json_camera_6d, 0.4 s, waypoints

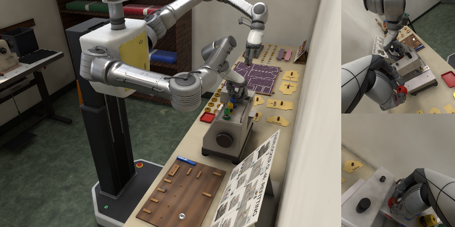R 287 -69 1261, 4 83 55, 90 21 -37, 15, tips 16 36 136, 26 69 135, 6 67 135, -11 44 64. L 382 -255 1379, 4 83 55, 32 -53 78, 14, tips 16 -34 133, 26 -64 135, 8 -64 135, -11 -46 60. Base. Camera 894, -4 -83 -55
{"right": {"position": [0.287, -0.069, 1.261], "rotation": [0.426, -0.515, 0.743, 0.904, 0.207, -0.375], "gripper": 0.015, "thumb": [0.016, 0.036, 0.136], "index": [0.026, 0.069, 0.135], "middle": [0.006, 0.067, 0.135], "ring": [-0.011, 0.044, 0.064]}, "left": {"position": [0.382, -0.255, 1.379], "rotation": [-0.948, -0.142, 0.286, 0.317, -0.534, 0.784], "gripper": 0.014, "thumb": [0.016, -0.034, 0.133], "index": [0.026, -0.064, 0.135], "middle": [0.008, -0.064, 0.135], "ring": [-0.011, -0.046, 0.060]}, "base": [0.000, 0.000, 0.000]}

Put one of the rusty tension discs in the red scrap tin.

{"right": {"position": [0.288, -0.094, 1.244], "rotation": [0.428, -0.515, 0.743, 0.903, 0.205, -0.378], "gripper": 0.000, "thumb": [0.018, 0.053, 0.131], "index": [0.025, 0.063, 0.134], "middle": [0.006, 0.063, 0.133], "ring": [-0.011, 0.045, 0.061]}, "left": {"position": [0.383, -0.255, 1.379], "rotation": [-0.948, -0.143, 0.285, 0.317, -0.534, 0.784], "gripper": 0.000, "thumb": [0.010, -0.045, 0.130], "index": [0.025, -0.060, 0.134], "middle": [0.007, -0.057, 0.132], "ring": [-0.012, -0.046, 0.060]}, "base": [0.000, 0.000, 0.000]}
